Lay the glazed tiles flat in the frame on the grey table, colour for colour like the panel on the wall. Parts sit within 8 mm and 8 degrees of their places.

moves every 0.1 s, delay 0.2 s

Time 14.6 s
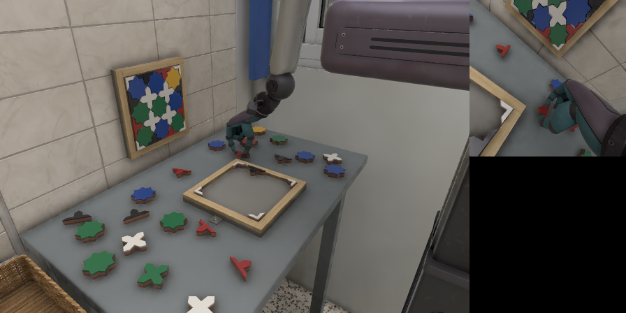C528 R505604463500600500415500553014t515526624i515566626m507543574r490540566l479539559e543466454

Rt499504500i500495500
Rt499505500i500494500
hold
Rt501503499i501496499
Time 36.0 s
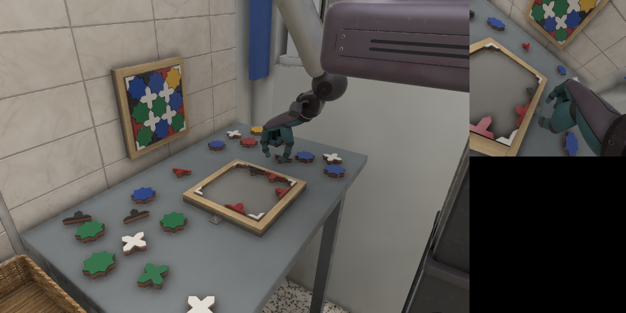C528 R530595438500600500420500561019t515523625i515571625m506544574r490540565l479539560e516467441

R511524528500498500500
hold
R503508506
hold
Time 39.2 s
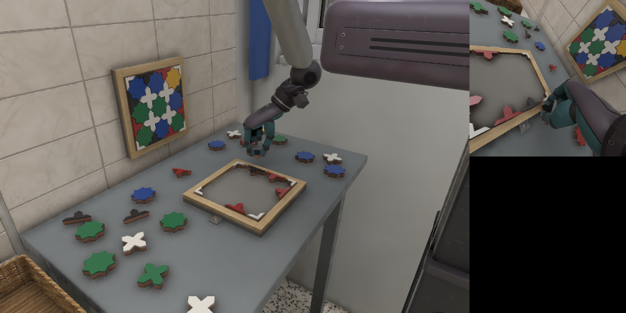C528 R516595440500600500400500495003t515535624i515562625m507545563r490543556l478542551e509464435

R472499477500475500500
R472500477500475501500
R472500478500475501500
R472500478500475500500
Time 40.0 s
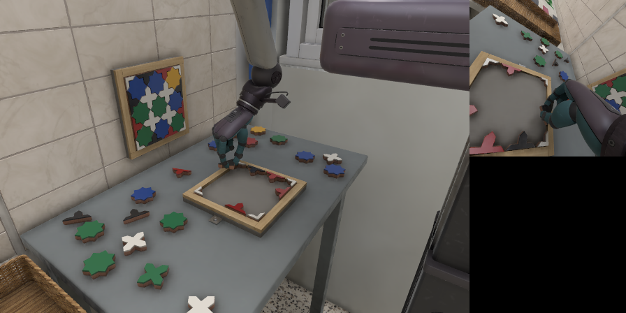C528 R498595426500600500417500444003t515535624i515562625m507545563r490543556l478542551e497463421

R478507482499478500500
R484511486500481500500
R491510492500487500500
hold
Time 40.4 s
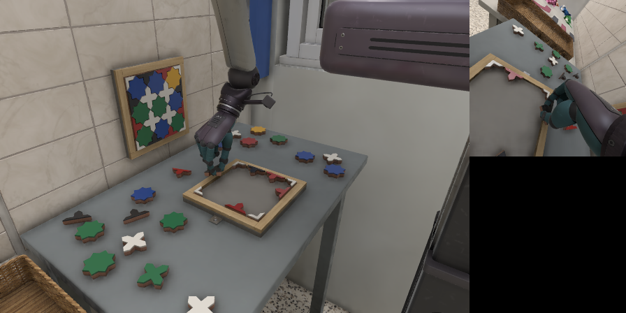C528 R490596419500600500434500425003t515536624i515562625m507545563r490543556l478542551e492463413

hold
hold
hold
R502504501500499501500
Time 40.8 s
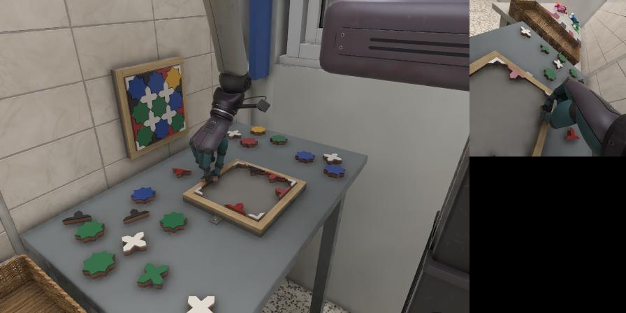C528 R488598418500600500441500419003t515536624i515562625m507545563r490543556l478542551e490466410

R503508502
R503512502
R502513501500499500500
R502512501
R501509500
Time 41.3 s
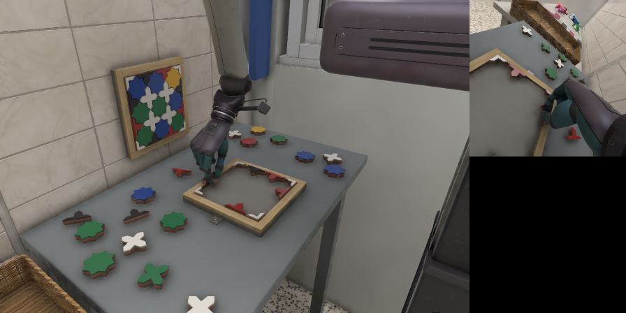C528 R489600418500600500442500419003t515535624i515562625m507545563r490543556l478542551e490468411

hold
R501502500
hold
hold
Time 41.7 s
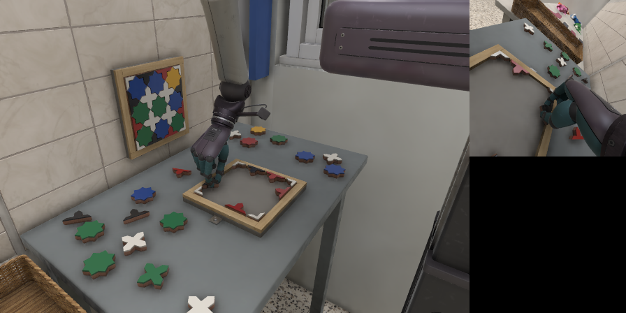C528 R489604418500600500442500418003t515535624i515562625m507545563r490543556l478542551e490471412

hold
hold
hold
R502499500
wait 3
Rt501507498i501493498
Rt500499500i500499500
Rt500498500i500502500
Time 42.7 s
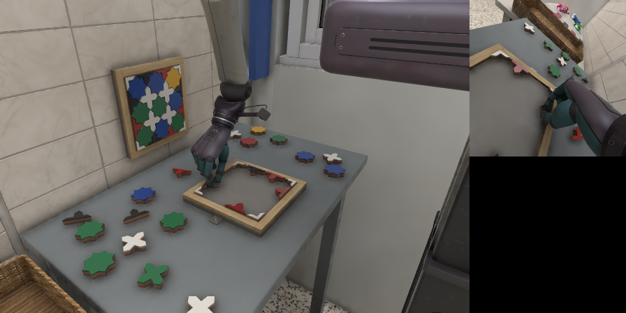C528 R489604418500600500442500418003t515535624i515562625m507545563r490543556l478542551e491471412

Rt500496500i500504500
Rt500489500i500509500m500500502r500499502l500499501
Ri500508500m500500504r500497503l500500503
Rt500493500i500503500m500500506r500498506l500499503
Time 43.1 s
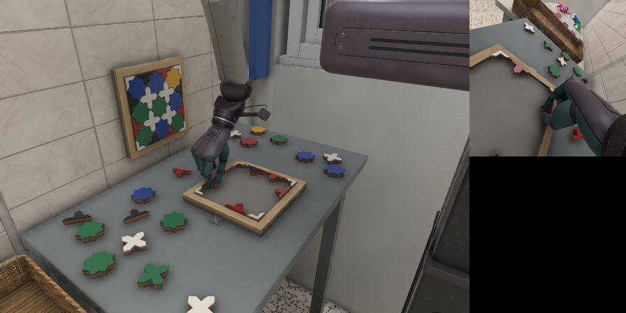C528 R489604418500600500442500418008t515532624i515565625m507545563r490543556l478542551e491471412

Rm499500506r500499504l501498506
R501492500m499500506r500500503
R501480500m500500502r500500502l500500503
R494473497500502500500m500500502r500500502l500500502
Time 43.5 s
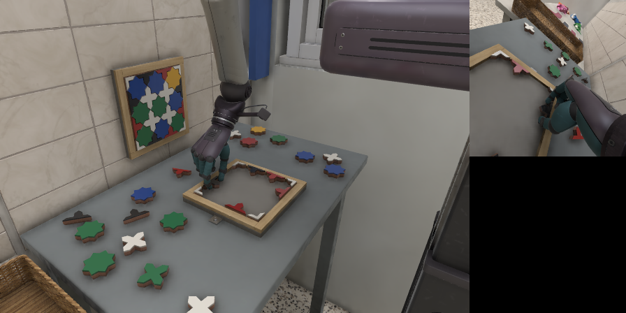C528 R489604418500600500442500418019t515523625i515570625m506545570r490540562l478540556e491471412

R483474489500505500500m500500502r500500502e494474483
R468481481500508500500r500500502
R456489474500511500500r500500502
R449494470500512500500m500499501
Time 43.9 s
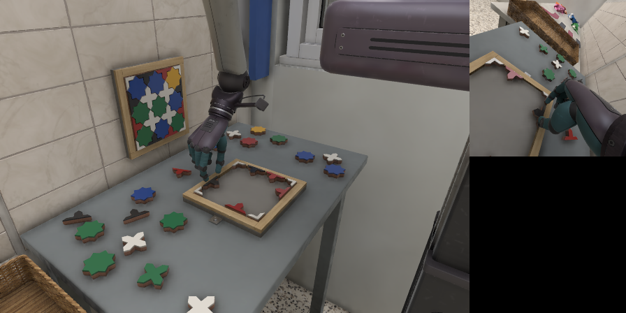C528 R486596417500600500440500420019t515523625i515570625m506545573r490540564l478539559e490465410

R446497468500513500500
R444498467500513500500
R443499467500513501500
R444501467500513501500
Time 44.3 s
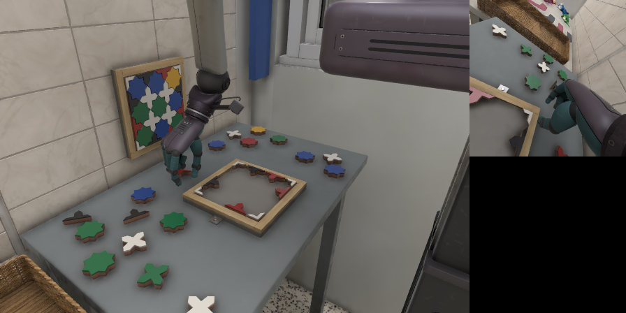C528 R470595408500600500430500428019t515523625i515570625m506544574r490540566l478539559e487461402

R445505468500513501500
R452512472500512500500
R463522478500511500500
R476523485500508501500
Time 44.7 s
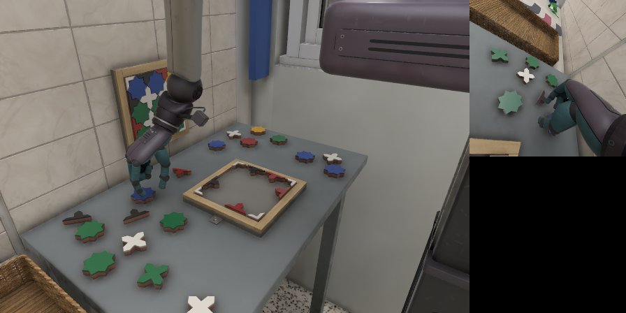C528 R455595398500600500422500438019t515523625i515570625m506544574r490540566l478539559e485460394

R488517493500505501500
hold
hold
hold
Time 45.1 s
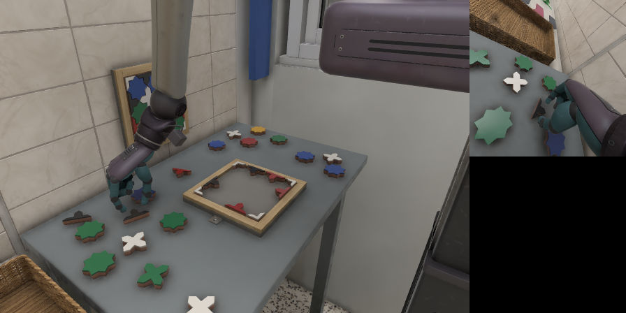C528 R445602392500600500416500446019t515523625i515570625m506544574r490540566l478539559e483466390

hold
R502507499t500506500i500496500
R502514499500501500500
R502515500i500496500
R501510500t500505500i500495500
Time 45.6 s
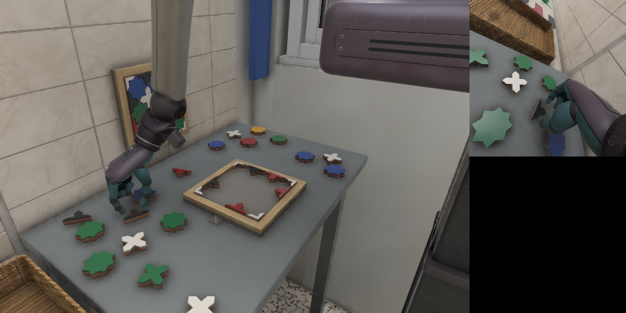C528 R444603392500600500416500446017t515524625i515569625m506543574r490540566l478539559e483468390

Rt500504500
Rt500504500i500495500
Rt500505500i500495500
Rt500505500i500495500
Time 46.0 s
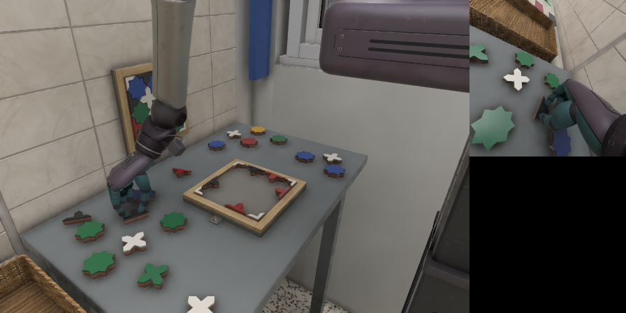C528 R444607392500600500415500447008t515531625i516564625m506543574r490540566l478539559e483471391

Rt500503499i500497499
R502498500t501508497i502492497m500500498r500500498l501500499
R502489500t501514495i502487495m500500497r500500497l501500497
R503478500500499500500i502487495m500500497e500480494
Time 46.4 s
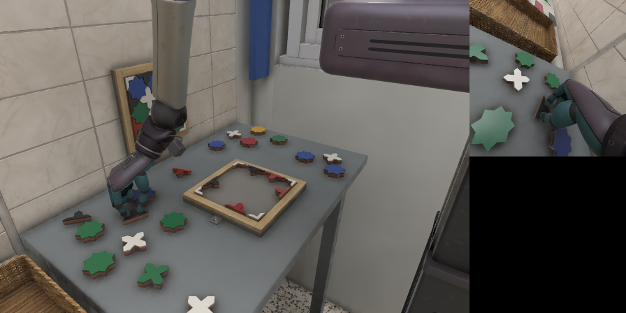C528 R444607392500600500415500447004t515533625i515561626m506543574r490540566l478539559e483471391

R512467501500497500500t501515495i502486495m500500497r500500497
R524464501500495500500m500500497r500500497l500500498
R541472501500493500500m500500497l500500498
R555482501500492500500m500500497r500500497l500501498
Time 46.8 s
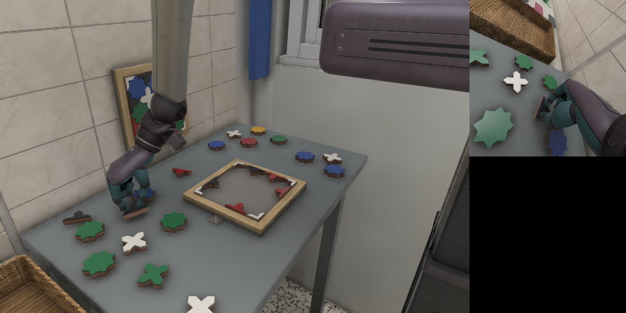C528 R445602392500600500416500446003t515534624i516560625m506544571r490540562l479539556e483466389

R564492501500491500500
R568496502500491500500m500500497r500501497l500501498
R569498502500491500500
R569499502500491500500m500500497l500501498
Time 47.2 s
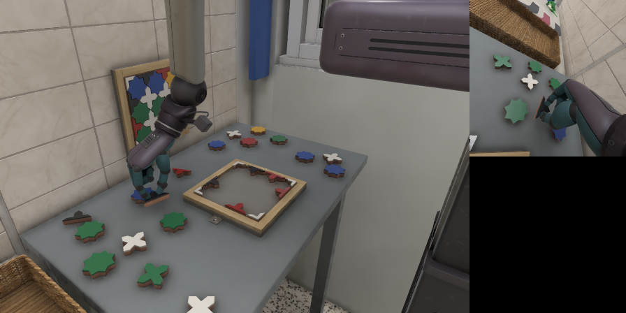C528 R457595392500600500420500440003t515534624i516560625m506544567r490540560l479540554e484458391

R569500501500491500500r500501499l500501498e503509514
R569500501499491500500e502510514
R570499501499491500500m500501499r499501499
R570499501500491500500
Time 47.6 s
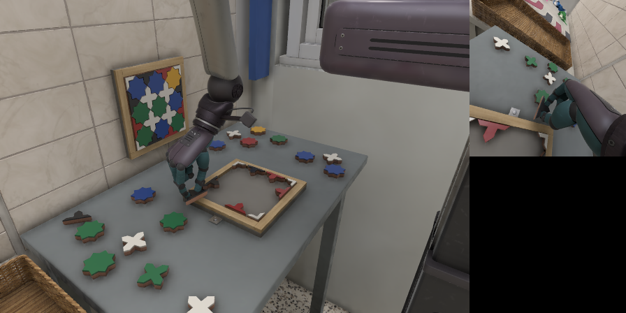C528 R480595394499600501427500432003t515534624i516560625m507544564r490541557l478542552e485459396

R570499501500491500500
R568501501500491500500r500501499
R559506501500491499500
R548512501499493499500
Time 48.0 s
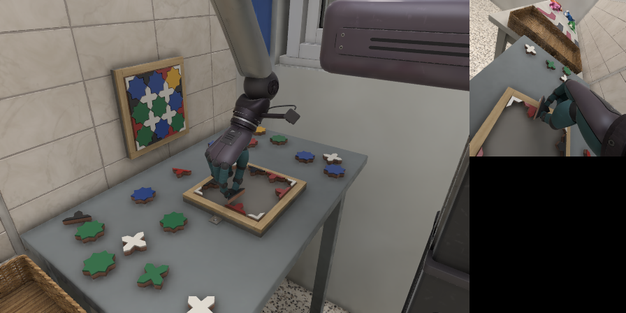C528 R502595394499600501434500425004t515534624i516560625m507545563r490542556l478542551e486464401

R531511500500495499500
hold
hold
hold
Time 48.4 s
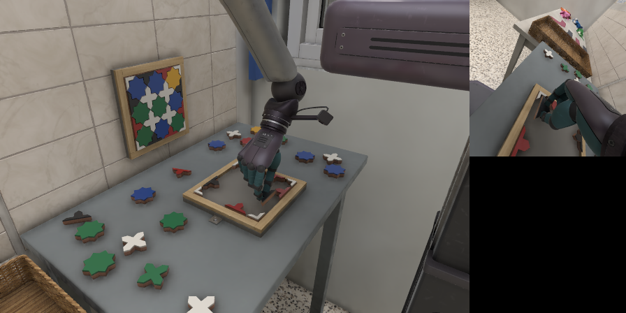C528 R518597395500600500440500420004t515534624i516560625m507545563r490543556l478542551e488472407

hold
hold
R501504501499502500500
R501508503500503500500
R501513503
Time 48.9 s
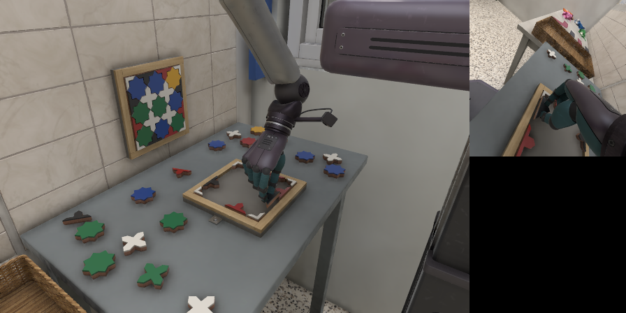C528 R519598395500600501441501419004t515534624i516560625m507545563r490543556l478542551e488473407

R501514502500502501500
R501512501
R502508500
R501505500
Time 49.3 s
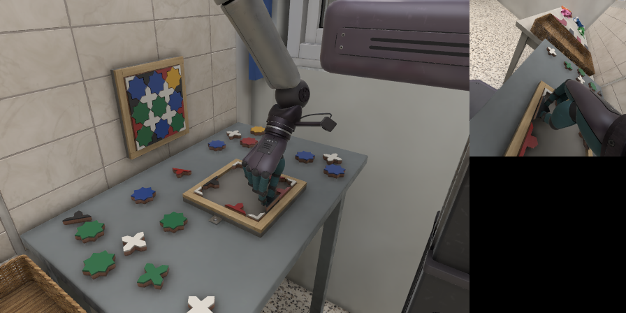C528 R519601396500600500439500421004t515534624i516560625m507545563r490543556l478542551e489476408

hold
hold
hold
hold
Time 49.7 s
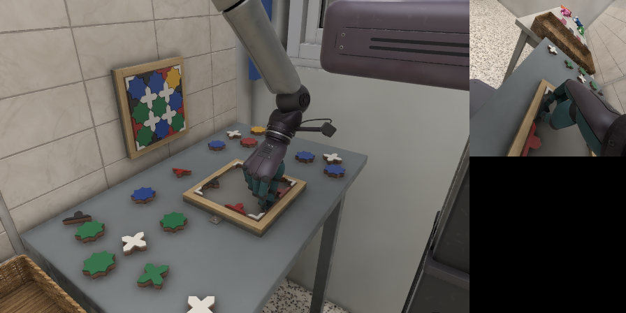C528 R519604396500600500438500421004t515534624i516560625m507545563r490543556l478542551e489478409

Rt501507498i501493498
Rt499500500i500499500
Rt500498500i500502500
Rt500496500i500504500
Rt501491500i500509500m500500502r500499502l500499501
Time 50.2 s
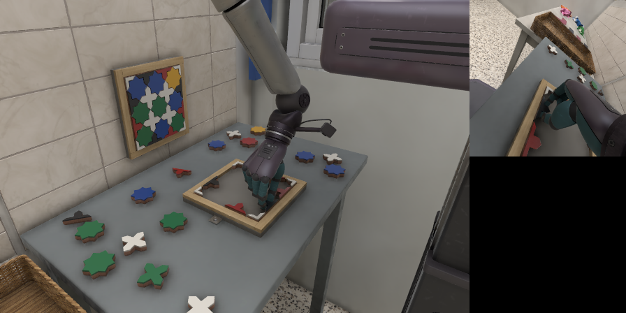C528 R519604396500600500438500421005t515533625i516561625m507545563r490543556l478542551e489478409

Rt500491500m500500504r500498506l501497503
Rt500494500m500498508r500499505l500499504
Rt500498500m500498508r500499503l500499503
Rm500500506r500500502l501500505
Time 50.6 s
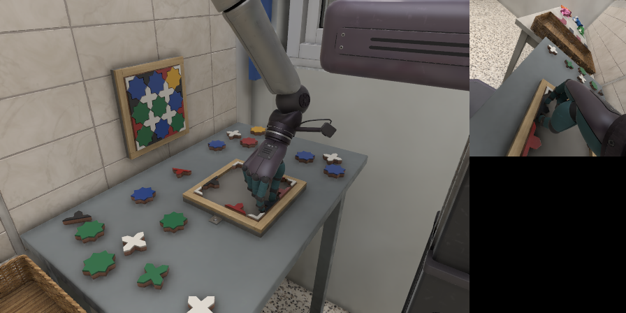C528 R519604396500600500438500421018t515524625i516570625m507545566r490541559l478540553e489478409

Rm500500503r500500502
R501492500r500500502l501500504
R501480500m500500501r500500502l500500502
R492473500500502500500r500500502e495471491
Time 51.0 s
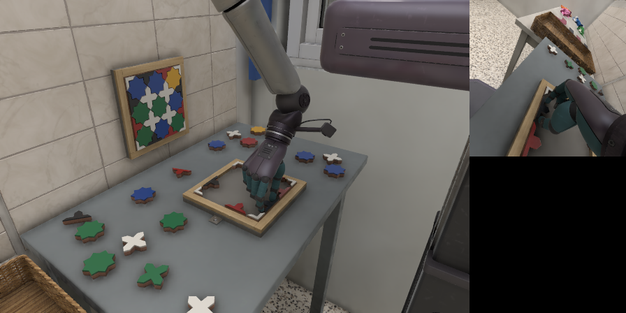C528 R519604396500600500438500421019t515523624i516571625m507543573r490541563l479539558e489478409

R476474500500504500500r500500502e494468485
R458481499500507500500
R442489498500510500500
R433495498500511500500r500500501
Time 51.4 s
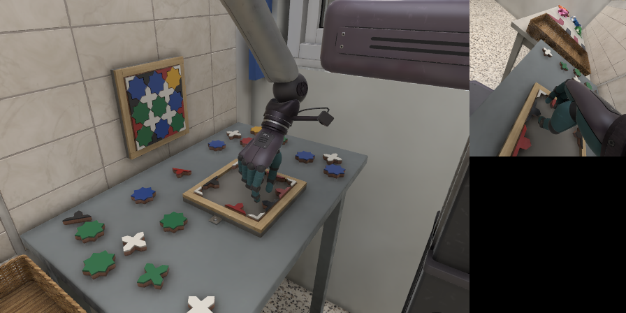C528 R515596396500600500437500423019t515523625i516571625m507543574r490541565l479539559e488471407

R428498497500512500500
R426499497500512500500
R426498497500513500500
R426498497500513501500e496489482
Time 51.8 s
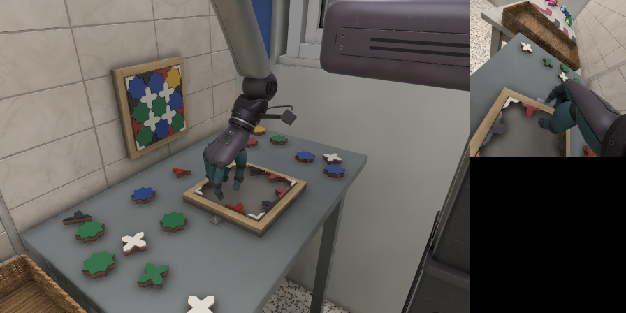C528 R495595395500600500428500431019t515523625i516571625m507543574r490541566l479539559e486462401

R426498498500513501500e496493483
R426499498500512501500e496495484
R425498498500512501500e496499485
R426498498500512501500
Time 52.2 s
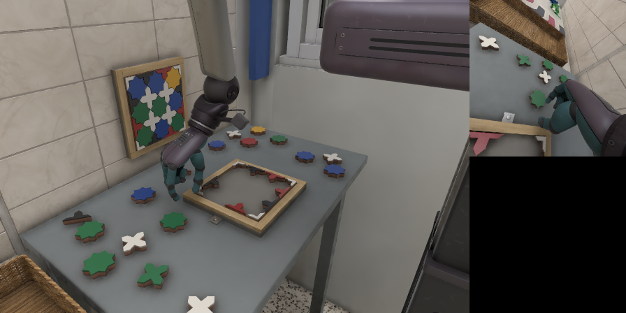C528 R471595394500600500419500441019t515523625i516571625m507543574r490541566l479539559e485458395

R426498498500512501500
R426498498500512500500
R426498498500513500500
R426500498500513501500
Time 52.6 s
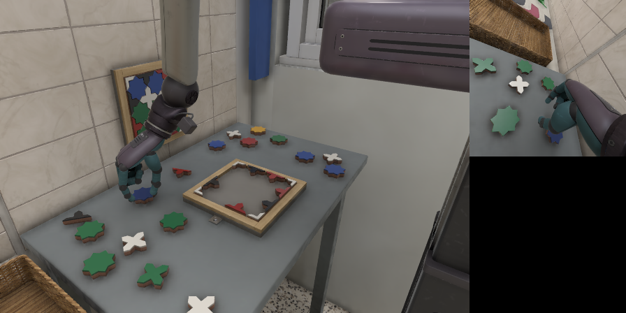C528 R448595392500600500412500452019t515523625i516571625m507543574r490541566l479539559e484458391

R427503498501513501500
R435511498501512501500
R449521499501511501500
R467524499500508501500
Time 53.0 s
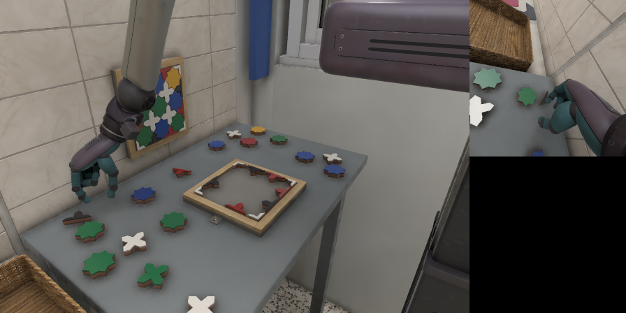C528 R424596391501600500407500464019t515523625i516571625m507543574r490541566l479539559e483463389

R483518500500505501500
hold
hold
hold
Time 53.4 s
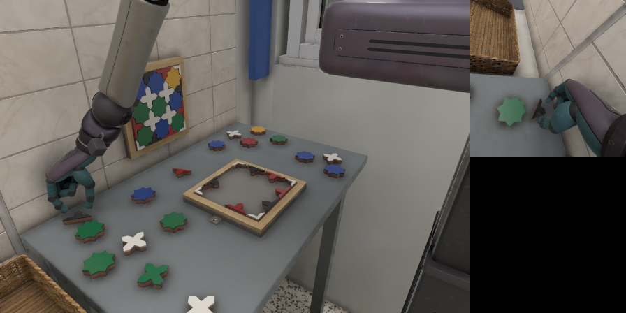C528 R413602390500600500404500472019t515523625i516571625m507543574r490541566l479539559e482474387

hold
R502507500t500506500i499495500
R502514500
R502515500500501500500i500495500
R502510500t500505500i501494500
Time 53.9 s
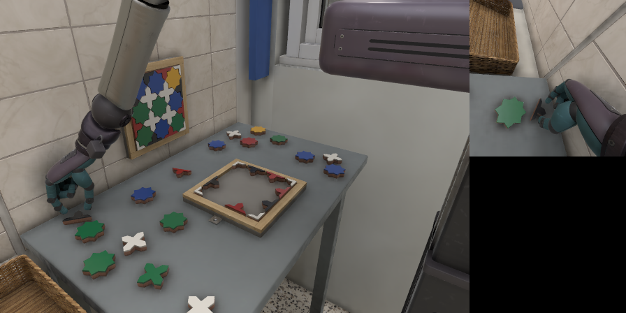C528 R413603391500600500404500473017t515524625i515570626m507543574r490541566l479539559e482476387

Rt500504500i501494500
Rt500504500i500494500
Rt500505500i500494500
Rt500503499i500497499
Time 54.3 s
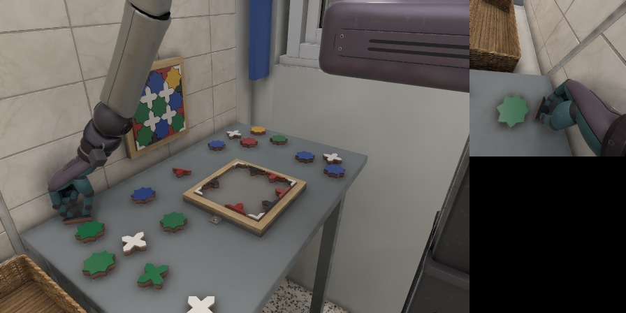C528 R413607391500600500404500473007t515531625i516562626m507543574r490541566l479539559e482480387

Rt501508497i502492497m500500499r500500498l500500499
R501498500t501513495i502487495m500500497r500500497l500500497
R501488500t501515495i502486495l501500497
R503477500m500500497r500500497
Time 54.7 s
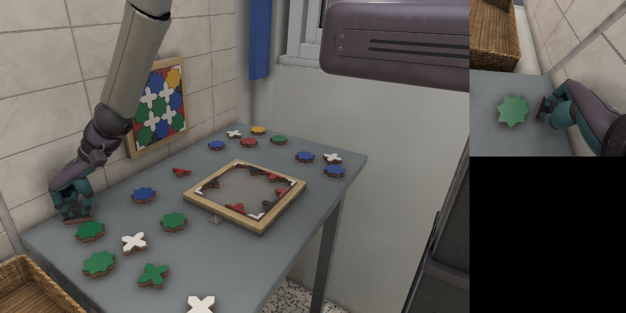C528 R413607390500600500404500473005t515532624i516560626m507544574r490541566l479539559e482480387

R513467501500505500500m500500497r500500497l501501498e500461496
R526464502500511500500m500500497l501500498e500453489
R544472504500516500500m500500497r500500497l500500498e499456476
R558483506500519500500m500500497l500500498e499465465
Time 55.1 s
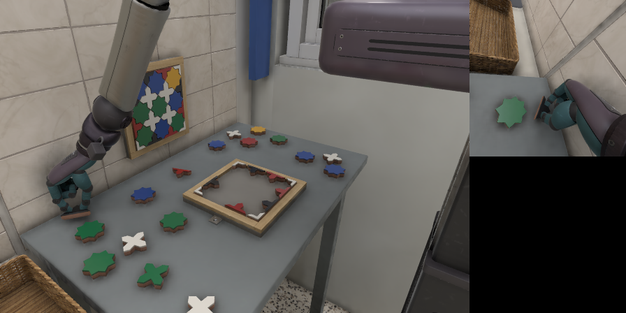C528 R414602391500600500403500474003t515533624i516560625m507544570r490540562l479540556e482474387

R567492509500521500500e498479459
R570496511500523500500m500500497r500501497l500501498
R571497513501523500500
R571498513501523500500
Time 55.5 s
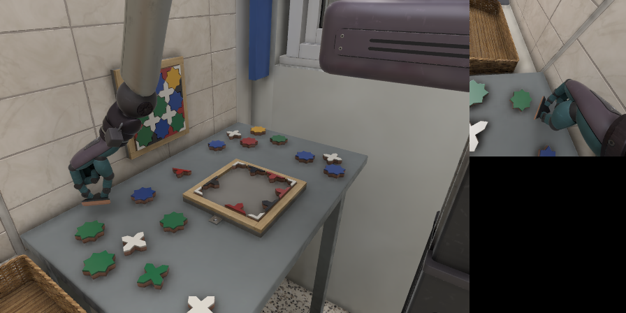C528 R429595392500600499400500492004t515533624i516560625m507544566r490540559l479540553e481462377

R571498512501523500500m500501498r499501499l500501499
R572499511501523499500
R572499510501522499500e500507483
R572499510500522500500r500502499e499510488
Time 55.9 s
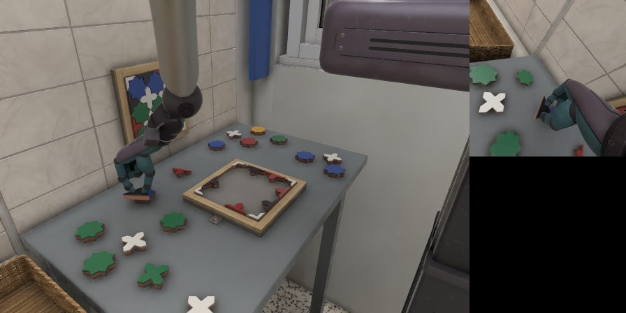C528 R450595396499600499401500517004t515533624i516560625m507544564r490541557l478541552e481460368

R572499509500522500500
R570500510500522500500
R562506508500520500500
R550511507500517500500
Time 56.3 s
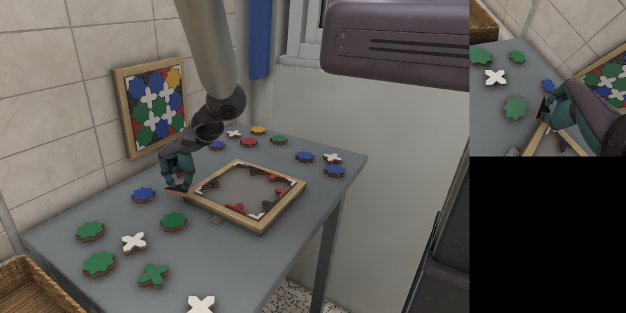C528 R472595399500600500408500540004t515533624i516560625m507545563r490543556l478542551e481463364

R533511504500512499500
hold
hold
hold
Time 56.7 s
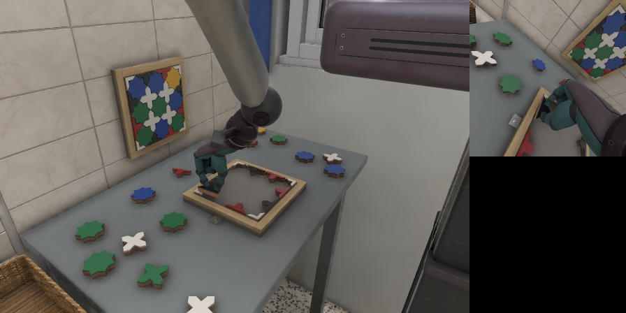C528 R489597402500600500418500557004t515533624i516560625m507545563r490543556l478542551e481469365

hold
hold
R502504500500501500500
R502509500
R502513500500502500500
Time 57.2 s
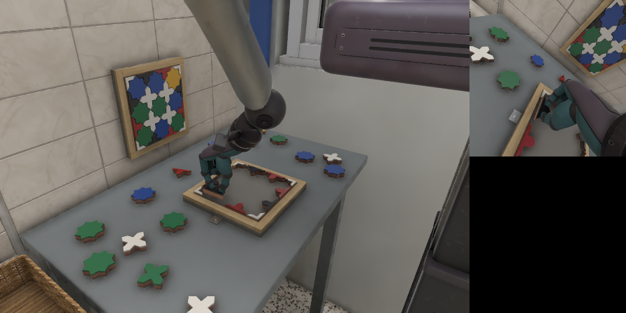C528 R491598402500600500420500559004t515533624i516560625m507545563r490543556l478542551e481470365

R502514500
R501512500
R501509500
hold
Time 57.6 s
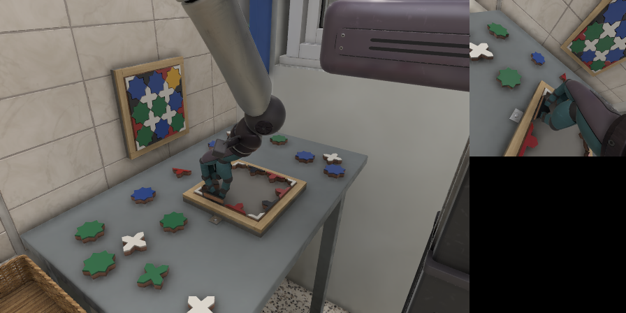C528 R491601402500600500420501561004t515533624i516560625m507545563r490543556l478542551e480473365

hold
hold
hold
Rt501507498i501493498
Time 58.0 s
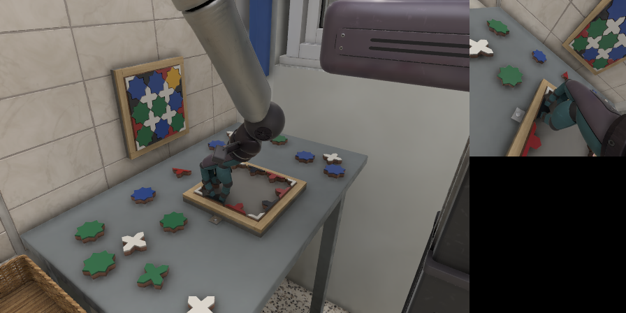C528 R491604402501600500421501561004t515533624i516560625m507545563r490543556l478542551e480475365

Rt500501500i500499500
Rt500498500i500502500
Rt500496500i500504500
Rt500491500i499510500m500500502r500499502l500499501
Rt500491500m500500504r500498505l500500503
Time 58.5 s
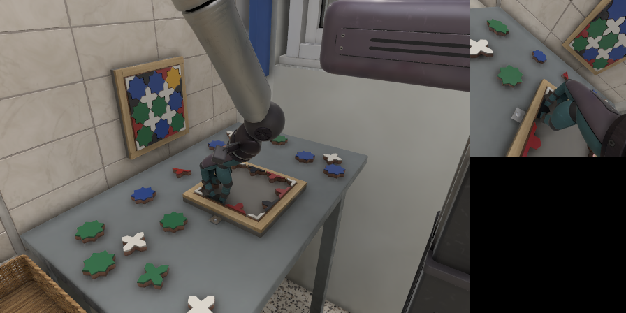C528 R491604402501600500421501561006t515532624i515561626m507545563r490543556l478542551e480475365

Rt501495500i500506500m500499504r500499504l500499503
Ri500501500m499498508r500498506l501497504
Rm499499507r500499505l501498505
Rm500500502
